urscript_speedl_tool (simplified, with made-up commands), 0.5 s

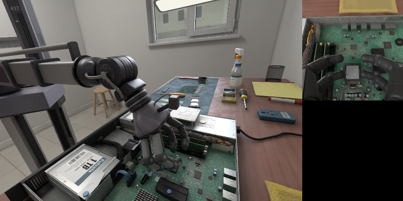R 41 251 245, 49 83 -27, -48 0 -88, 32, tips 19 -24 131, 18 24 131, -18 24 131, -18 -24 131. Camera 1048, -3 37 93, 100 9 0

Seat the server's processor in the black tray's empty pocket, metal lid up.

speedl(in_tool([-0.014, 0.000, 0.023, 0.01, -0.22, 0.01]), a=5)
rq_move(189)
set_thumb([0.000, 0.000, 0.000])
set_index([0.000, 0.000, 0.000])
set_middle([0.000, 0.000, 0.000])
set_ring([0.000, 0.000, 0.000])
